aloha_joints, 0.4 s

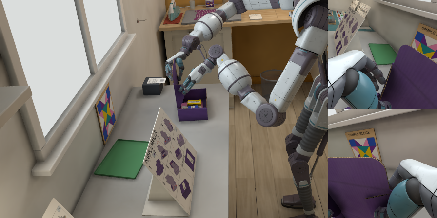R joints 88 47 -99 95 80 -18 55, 742 -52 993, -11 67 -73, 99 16 1, 3, tips 21 35 153, 30 58 153, 7 57 152. L joints 35 15 -40 116 -25 -107 119, 674 91 1003, 65 -16 -75, -21 -98 2, 39, tips 21 -30 153, 30 -92 153, 6 -86 155. Torso joints 550. Base. Camera 397 1988 1941, 18 -86 -48, -98 -15 -11
[0.614, 0.256, -0.691, 2.023, -0.433, -1.874, 2.078, 0.33, 0.021, -0.030, 0.153, 0.030, -0.092, 0.153, 0.006, -0.086, 0.155, 1.533, 0.822, -1.720, 1.665, 1.405, -0.319, 0.957, 0.02, 0.021, 0.035, 0.153, 0.030, 0.058, 0.153, 0.007, 0.057, 0.152, 0.550, 0.000, 0.000, 0.000]

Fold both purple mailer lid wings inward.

[0.624, 0.238, -0.700, 2.006, -0.439, -1.871, 2.078, 0.30, 0.021, -0.030, 0.153, 0.030, -0.084, 0.154, 0.006, -0.086, 0.155, 1.532, 0.819, -1.719, 1.666, 1.397, -0.318, 0.964, 0.00, 0.021, 0.052, 0.149, 0.030, 0.052, 0.151, 0.007, 0.055, 0.151, 0.550, 0.000, 0.000, 0.000]
